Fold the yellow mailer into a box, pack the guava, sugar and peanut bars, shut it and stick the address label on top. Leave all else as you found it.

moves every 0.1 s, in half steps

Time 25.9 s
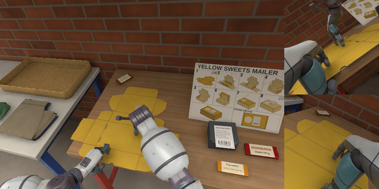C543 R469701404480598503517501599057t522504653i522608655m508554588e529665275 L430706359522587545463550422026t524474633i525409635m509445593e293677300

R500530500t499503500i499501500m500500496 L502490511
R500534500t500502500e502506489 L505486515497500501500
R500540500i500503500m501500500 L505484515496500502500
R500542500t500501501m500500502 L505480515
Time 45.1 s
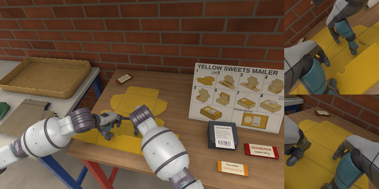C543 R469701404479598503517501599057t523505653i521609655m509554591e529664275 L440694391500600500455500411022t525470634i525409635m509445593e319662336

L485482469t501497499
L481492459t500500499e470498490
L481502459t499502500e472500489
L484512466t499504500e475502486
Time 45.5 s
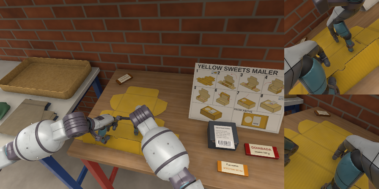C543 R469701404479598503517500599057t523504653i521609655m509554591e529664275 L436690383500600501455501411020t525468633i525409635m509445593e314662334

L487516475t499504500
L493514486t499504500
L497508493t499503500
L499506497
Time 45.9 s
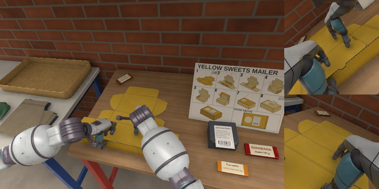C543 R469701404479598503517500599057t523504653i521609655m509554591e529664275 L434692378500600501455501411025t524473633i525409635m509445593e311663332

L499506497
L498508496t500501500
L498506496
L493508493
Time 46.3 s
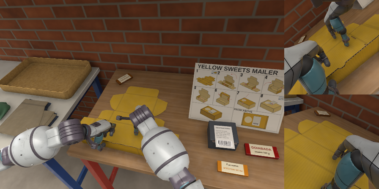C543 R469701404479598503517500599057t523504653i521609655m509554591e529664275 L433692376500600500455500411026t524474633i525409635m509445593e310663331

L489506491
L486508489
L487506491
L491508496
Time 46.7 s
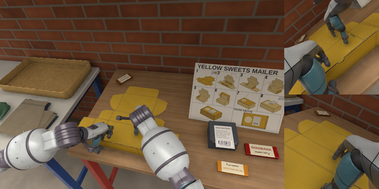C543 R469701404479598503517500599057t523504653i521609655m509554591e529664275 L431692373500600500455500411026t524474633i525409635m509445593e307663329

hold
L501506506
hold
L497504508500502500500
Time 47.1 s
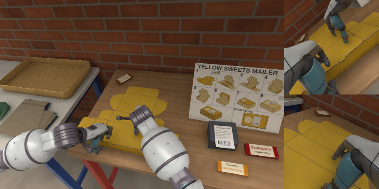C543 R469701404479598503517500599057t523504653i521609655m509554591e529664275 L430692373500600500455500411026t524474633i525409635m509445593e307663329

R499544497 L468502513506508494500
R498540499 L437502521513514491500
L415502521516516489500e380454453
R497540498 L411502516518518488500
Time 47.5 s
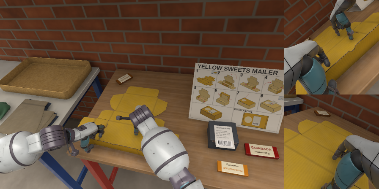C543 R469701404479598503517500599057t523504653i521608655m509554591e529664275 L417692376506599510447511416026t524474633i525409635m509445593e292658324

L411502509518518488500
L417508506515518488500
L442526520511514490500
L471542541507508493500
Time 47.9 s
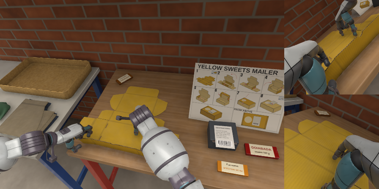C543 R469701404479598503517501599057t523505653i521609655m509554591e529664275 L404693378514597518440523423026t524474633i525409635m509445593e271647312

L499536557507504493500
L518516561511506490500
L525504557509518494500e510486525
L525504550504532498500e510462544
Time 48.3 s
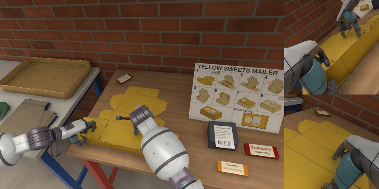C543 R469701404479598503517501599057t523505653i521609655m509554591e529664275 L407696390521595523434531431027t524474633i525409635m509445593e272648313

L530502546500538500500e512452555
L537506538498538499500e520454561
L547504530498538499500
L552504522498540499500
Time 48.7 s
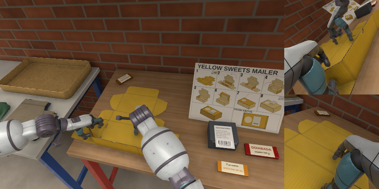C543 R469701404479598503517501599057t523504653i521609655m509554591e529664275 L415697395526595517418531452027t524475633i525409635m509445593e276638325

L555502511498540499500
L556504503498538499500t500500501
L556506494497538501500t500499500
L557510482496540500500m500502499
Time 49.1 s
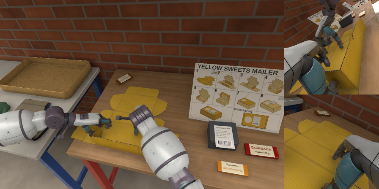C543 R469701404479598503517501599057t522504653i521609655m509554591e529664275 L425696395529595509408530476030t523477635i525409635m509444594e284631337

L554512468497540498500t501497498
L553516455497538498500t502496498
L544522443498534499500t503496498
L530524439497528501500t504496498
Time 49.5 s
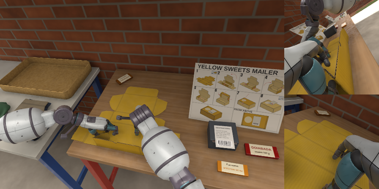C543 R469701404479598503517501599059t520503653i521610655m509554591e529664275 L434699385531595501405531500025t523474633i525409635m509446593e292635341

L519520445498518499500e508512498
L511510462
L504508479t501500500m500499500
L503506492497500501500
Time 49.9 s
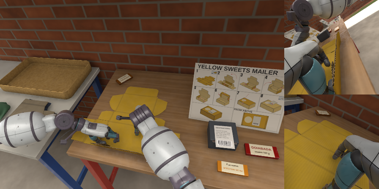C543 R469701404480598503516501599059t520504653i521611655m509554591e529664275 L436700378531595500405531505025t524473633i525409635m509446593e292636340

Lt502500500
L501504506
L494494525t502501500
L486484548
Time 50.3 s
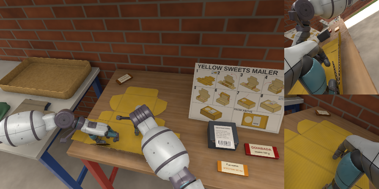C543 R469701404480598503516501599059t520504653i521611655m509554591e529664275 L435699380531595499405531505026t525474633i525409635m509445593e293636340

L480476564t501501501
L479474562t500501501
L473468549t499500501
L464462534t499500500e478474500
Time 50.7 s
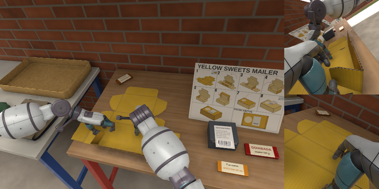C543 R469701404480598503516501599059t520503653i521610655m509554591e529664275 L429692391531595499405531505027t525474634i525409635m509445593e292634341

L459456523e470468495
L456456524e471470493
L452460548498492503500e477472495
L449474572497484505500e484474502
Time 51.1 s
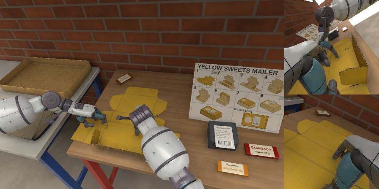C543 R469701404480598503516501599058t520504653i521611655m509554591e529664275 L421683396530595500405530503027t525474633i525409635m509445593e287628340

L455484592498482506500e497476508
L464494600498482506500
L478504605499480509500
L487520606499480509500
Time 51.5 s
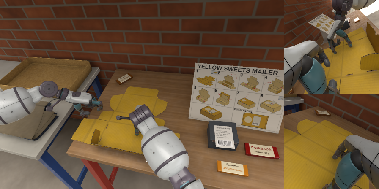C543 R469701404480598503516501599059t520504653i521611655m509554591e529664275 L413681417525597502404525488027t525474633i525409635m509445593e289625342

L500536603500480507500e549502531
L510554592500480507500
L511576571500478507500
L507592548502480508500
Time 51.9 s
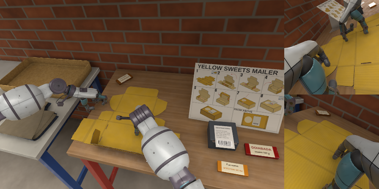C543 R469701404480598503516501599059t520504653i521610655m509554591e529664275 L413693434521598504406521474027t525474633i525409635m509445593e299627348

L503584525501486506500
L502560511e512516500
L501544503
L502536501502500501500
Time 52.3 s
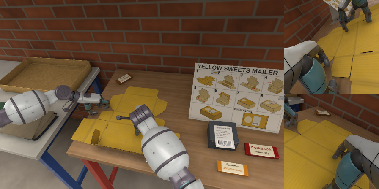C543 R469701404480598503516501599059t520504653i521611655m509554591e529664275 L413703435519598505406520471027t525474633i525409635m509445593e302631348

hold
L502510504
Lt499500500
hold
L502508504
L509508501
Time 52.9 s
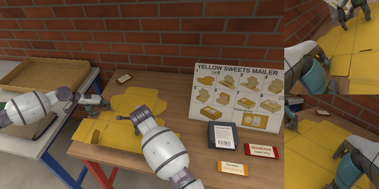C543 R469701404480598503516501599059t520504653i521611655m509554591e529664275 L413705435518598506406519471026t524474633i525409635m509445593e303632348

L514508497
L519508493t500501501
L519508493
L519508493
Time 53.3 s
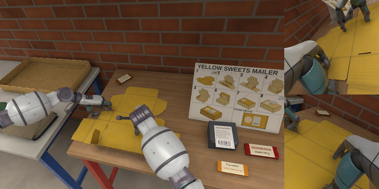C543 R469701404480598503516501599059t520504653i521611655m509554591e529664275 L416704433518598506406519471026t523474633i525409635m509445593e304632348

L518510495
L512510496
L511510498t503500501
hold
Lt505499500
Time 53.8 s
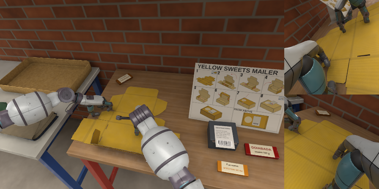C543 R469701404480598503516501599059t519504653i521611655m509554591e529664275 L417704433518598506406519471028t521475634i525409635m509445593e304632349

hold
Lt506499500
L510504499500496496500
L510496499502494489500t507498499
L508488498504496483500
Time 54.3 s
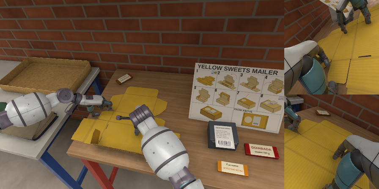C543 R469701404480598503517501599059t519503653i521610655m509554591e529664275 L417703433522597508408523470028t522476635i525409635m509445593e302632348

L508482498505498477500t507497498
L509480497506498480500t507497498
L512478496505498484500t507496498
L519476496e491494496
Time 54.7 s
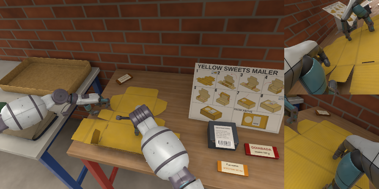C543 R469701404480598503517501599059t519503653i521610655m509554591e529664275 L418697433533594512411535471026t526474633i525409635m509445593e298636344

L522480495e497488505
L522476500t498500500e499482509
L519476500498500499500t496502501e502484508
L524474499t496502501
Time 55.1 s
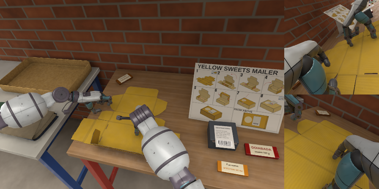C543 R469701404480598503516501599059t520504653i521611655m509554591e529664275 L422691431534593512411536471026t526474633i525409635m509445593e298633345

L523478498
L502486504498500503500
L475496513497500505500t499500500
L461518516496500507500
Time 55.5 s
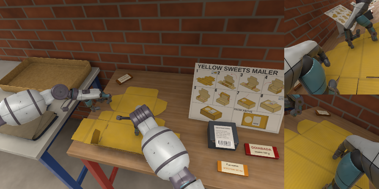C543 R469701404479598503516501599059t520504653i521611655m509554591e529664275 L421688432532594511411534470026t524474633i525409635m509445593e298630346

L462538514497500505500
L474552511497500508500
L487558509497500508500
L504554505e516510505
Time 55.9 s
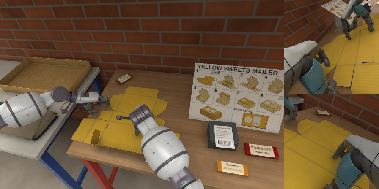C543 R469701404480598503516501599059t520504653i521611655m509554591e529664275 L416698433528596509409529470026t524474633i525409635m509445593e298633345

L516548501498500503500t500498500i500502500e519510507
L532524495498506503500t500495500i501505500
L544502488499514502500
L542480487501522503500t500496500i501505500
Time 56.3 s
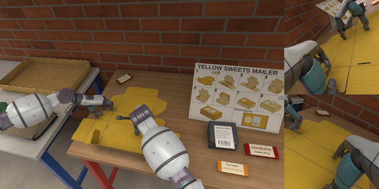C543 R469701404480598503516501599059t520504653i521610655m509554591e529664275 L423701430527596507407528476020t524470633i526414635m509445593e303634347

L535472487500528504500i500503500
L532466487498532506500
L539472484498536506500t500502500i500502500
L546480484498536506500t500498499i500504499m500500497e558488528
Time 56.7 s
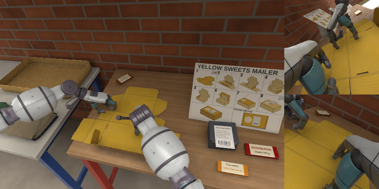C543 R469701404480598503516501599059t520504653i521611655m509554591e529664275 L429694426524597502403524498017t524469633i526417635m509445593e310633351

L553490484498536506500t500499500i500499500m500501500e567488529
L553502484497534508500i500498500m500500501e573492528
L553512484498534506500e575498524
L552524486498526506500
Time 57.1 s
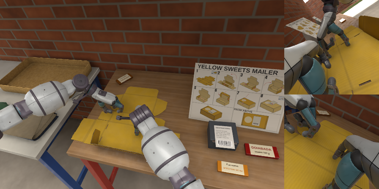C543 R469701404480598503516501599059t520504653i521611655m509554591e529664275 L440693422520598496405521522016t524467633i526416635m509445593e324632356

L547534490500516507500
L540542493
L531544496501502503500
L521542497
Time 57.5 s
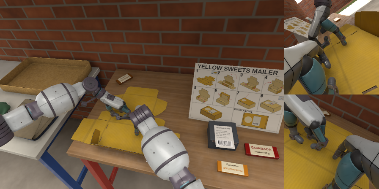C543 R469701404480598503516501599059t520504653i521611655m509554591e529664275 L447701419517598495405518526016t524467633i526416635m509445593e334634357

L513536501
L508526503
hold
hold
L497504505499498502500
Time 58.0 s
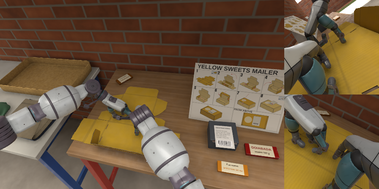C543 R469701404480598503516501599059t520504653i521611655m509554591e529664275 L448704419517598496405518526016t524467633i526416635m509445593e336636357

L493486510499486502500
L489466514499472502500e450474503
L485452516499466502500
L480452516498464503500
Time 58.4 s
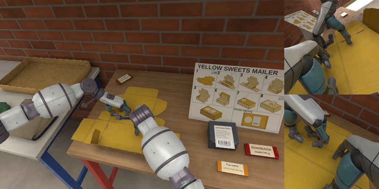C543 R469701404480598503516501599059t520503653i521610655m509554591e529664275 L446698421516599498402516511016t524467633i526416635m509445593e329632357

L480452516498464503500
L480454513499464502500
L478454512499464502500
L475460510499464502500e449452498
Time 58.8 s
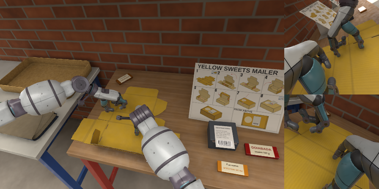C543 R469701404479598503516501599059t520504653i521611655m509554591e529664275 L441687423514599501402514485016t524467633i526416635m509445593e317624357

L472464506498464503500
L469470497498466503500
L467480486498466503500
L464484479501464503500
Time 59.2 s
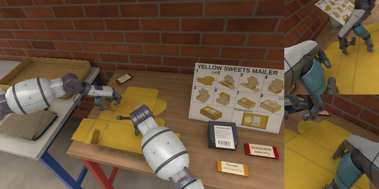C543 R469701404479598503516501599059t520503653i521610655m509554591e529664275 L436681422511599503407512464016t524467633i526416635m509445593e307615356

L461490475500464504500
L461490472498464503500
L462492471498464503500e455488481
L460492470498464503500
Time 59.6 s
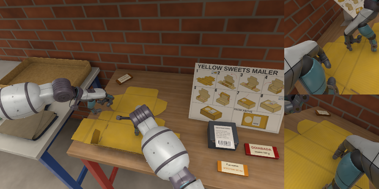C543 R469701404480598503516501599059t520504653i521611655m509554591e529664275 L426677415508600505421509439016t524467633i526416635m509445593e297613352

L460492470498464503500
L462492473498466503500
L478498483498478503500
L492502497
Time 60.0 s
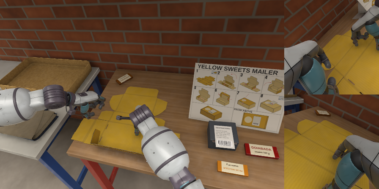C543 R469701404480598503516501599059t520504653i521611655m509554591e529664275 L419675409505600506437508423016t524467633i526416635m509445593e290613348

hold
hold
L502506504
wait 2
L502506504
hold
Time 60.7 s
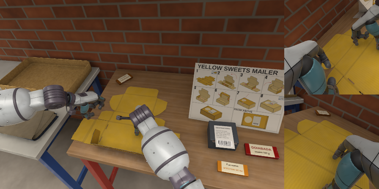C543 R469701404480598503516501599059t520504653i521611655m509554591e529664275 L419675409505600506437507423016t524467633i526416635m509445593e291613348

hold
hold
R497542498 L493514533501514498500t500504500i499496500
R497544498 L483524563502526497500t500507501i499493500
L472530577503530495500t500506500e494490498
